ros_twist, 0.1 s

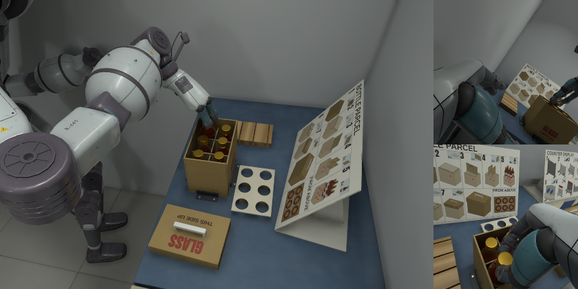R 610 -264 194, 27 17 -95, 40 -91 -5, 18, tips 21 36 153, 31 77 155, 6 73 154. L 407 46 144, 29 -91 -28, -94 -23 -24, 119, tips 21 13 152, 30 -130 154, 6 -130 154. Camera 528 -943 776, 11 69 -72, 98 -20 -3

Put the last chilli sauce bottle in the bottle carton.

right_twist: {linear: {x: 0.003, y: -0.004, z: -0.078}, angular: {x: 0.04, y: 0.06, z: 0.00}}
right_gripper: {position: 0.004}
right_thumb: {thumb_x: 0.000, thumb_y: 0.000, thumb_z: 0.000}
right_index: {index_x: 0.000, index_y: 0.000, index_z: 0.000}
right_middle: {middle_x: 0.000, middle_y: 0.000, middle_z: 0.000}
left_twist: {linear: {x: 0.000, y: 0.000, z: 0.000}, angular: {x: 0.00, y: 0.00, z: 0.00}}
left_gripper: {position: 0.119}
left_thumb: {thumb_x: 0.000, thumb_y: 0.000, thumb_z: 0.000}
left_index: {index_x: 0.000, index_y: 0.000, index_z: 0.000}
left_middle: {middle_x: 0.000, middle_y: 0.000, middle_z: 0.000}
